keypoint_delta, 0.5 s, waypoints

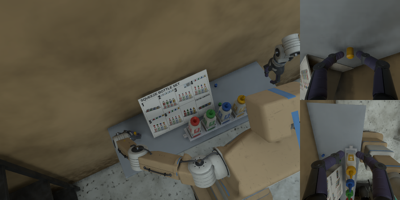R 476 1225 693, 0 100 0, 40 0 -92, 26, tips 0 -21 146, 0 21 147. L -284 1486 508, 19 87 46, -93 0 36, 27, tips 0 22 146, 0 -21 146. Base. Camera 2286, -11 89 44, 99 13 0

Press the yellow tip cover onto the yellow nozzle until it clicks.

R500500500502500496498500504i500500500 L500500500509500497491500504t500495500i500505500
